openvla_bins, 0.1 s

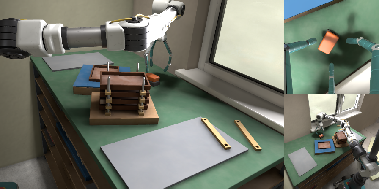R 63 -133 1211, -8 89 44, 70 -26 66, 92, tips 0 -53 200, 45 26 199, -45 26 200. Base. Camera 1290, 8 -89 -44

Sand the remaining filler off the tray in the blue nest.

128 130 129 128 128 128 134 128 128 128 128 128 128 128 128 128 128 128 128
